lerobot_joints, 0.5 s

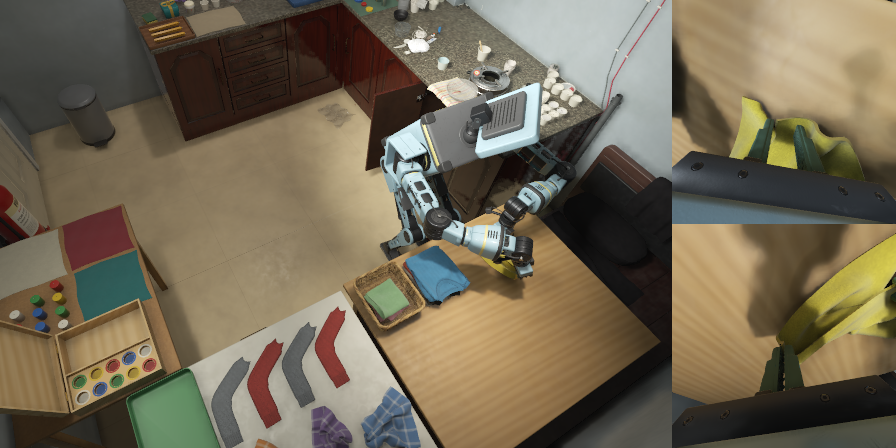R joints 128 17 -88 63 98 -77 -27, 670 -57 855, 13 29 -95, -95 30 -3, 4. L joints 116 22 -85 107 76 -76 97, 484 -17 782, 12 -30 -95, -18 93 -32, 29. Torso joints 277. Base. Camera 1040 -1101 2361, -49 27 -83, 45 89 3
{"right_j1.pos": 128.2, "right_j2.pos": 16.8, "right_j3.pos": -88.0, "right_j4.pos": 63.2, "right_j5.pos": 97.8, "right_j6.pos": -76.6, "right_j7.pos": -26.8, "right_grip.pos": 4, "left_j1.pos": 115.5, "left_j2.pos": 21.8, "left_j3.pos": -84.9, "left_j4.pos": 107.2, "left_j5.pos": 76.4, "left_j6.pos": -76.0, "left_j7.pos": 96.6, "left_grip.pos": 26, "t1.pos": 276.5, "forward.pos": 0.0, "left.pos": 0.0, "turn_left.pos": 0.0}

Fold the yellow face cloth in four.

{"right_j1.pos": 128.2, "right_j2.pos": 16.8, "right_j3.pos": -88.0, "right_j4.pos": 63.1, "right_j5.pos": 97.7, "right_j6.pos": -76.5, "right_j7.pos": -26.6, "right_grip.pos": 0, "left_j1.pos": 116.6, "left_j2.pos": 19.1, "left_j3.pos": -86.0, "left_j4.pos": 103.6, "left_j5.pos": 79.7, "left_j6.pos": -79.6, "left_j7.pos": 92.4, "left_grip.pos": 28, "t1.pos": 276.3, "forward.pos": 0.0, "left.pos": 0.0, "turn_left.pos": 0.0}
